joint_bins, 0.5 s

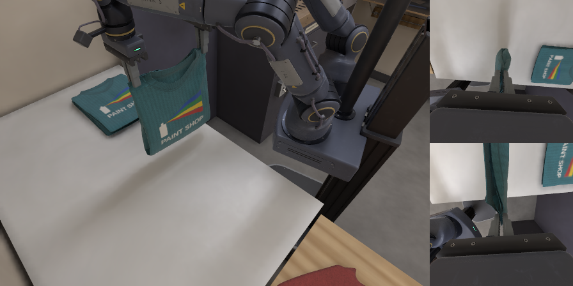R joints -52 62 9 35 -19 100 -21, 419 224 378, 0 -1 -100, 98 -21 0, 6. L joints 37 24 30 61 -32 94 -115, 476 459 377, -1 0 -100, 98 -21 -1, 6. Torso joints 571. Base. Camera 15 821 756, 34 -57 -75, -86 -52 0

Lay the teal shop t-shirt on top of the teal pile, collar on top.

129 129 128 127 128 128 127 12 127 129 128 127 127 129 128 9 128 155 126 128
